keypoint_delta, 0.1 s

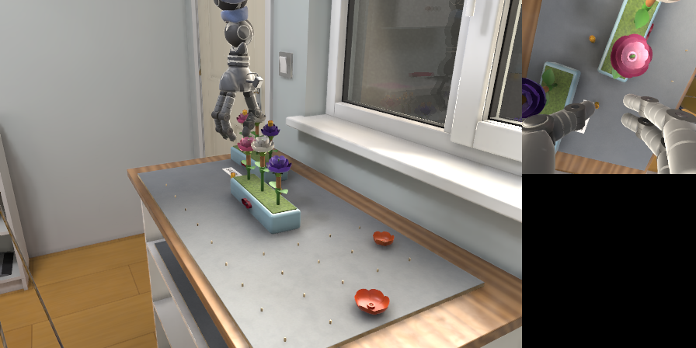R -66 291 1125, -3 100 -6, -73 -7 -68, 39, tips 0 -31 177, 15 30 178, -15 30 178. Base. Camera 469, 0 35 94, 100 0 0

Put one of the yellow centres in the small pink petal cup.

R486529528496501504509501492t500500500i500500500m500500500 B500500500
